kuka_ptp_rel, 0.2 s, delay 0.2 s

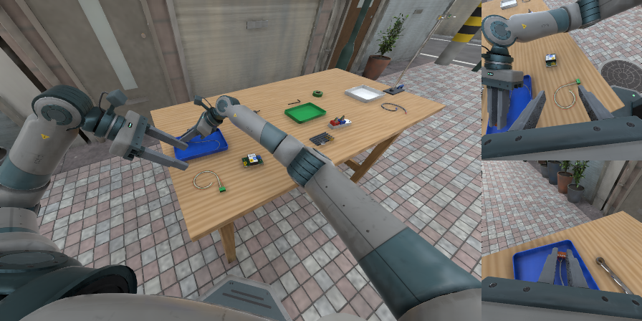R joints 70 -14 -63 58 -94 60 -38, 616 377 38, -9 78 -61, 99 11 -1, 19. L joints 23 63 6 139 -78 84 -7, 435 265 134, 32 -64 -70, -90 -44 0, 76. Torso joints 602. Camera 133 20 478, 67 14 -72, 21 -98 0

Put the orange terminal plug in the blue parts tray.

R: GRIP(0.0)
